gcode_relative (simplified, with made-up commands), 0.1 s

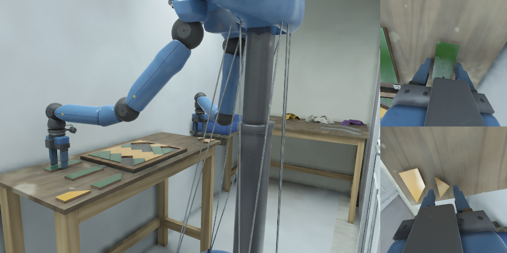R 384 -436 32, 0 0 -100, 100 -4 0, 47. L 601 397 9, 0 0 -100, 100 -1 0, 62. Base. Camera -450 1064 388, 51 -84 -18, -85 -52 2

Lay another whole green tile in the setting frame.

T2 G91 G1 X0.0 Y0.0 Z-0.4 A0.0 B0.0 C0.0 S42.2
